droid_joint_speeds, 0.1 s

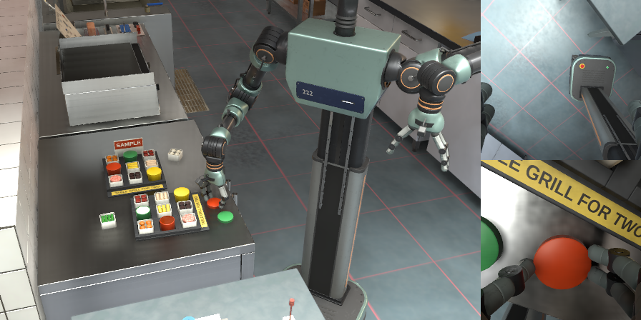R joints -27 28 115 24 -85 119, 279 -338 17, 0 0 -100, -30 -95 0, 50, tips 0 -33 145, 12 34 147, -12 34 147. L joints 12 121 139 -60 77 -48, 314 327 442, 0 0 -100, 0 -100 0, 126, tips 0 75 145, 12 -74 147, -12 -74 147. Torso joints 890. Base. Camera 1633 475 1226, -74 -39 -55, -47 88 2

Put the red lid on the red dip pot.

[0.03, 0.20, 0.13, 0.25, -0.17, 0.04, 0.72, 0.000, 0.000, 0.000, 0.000, 0.000, 0.000, 0.000, 0.000, 0.000, -0.01, 0.03, 0.00, 0.01, -0.03, -0.01, 0.00, 0.000, 0.000, 0.000, 0.000, 0.000, 0.000, 0.000, 0.000, 0.000, 0.000, 0.000, 0.000, 0.00]
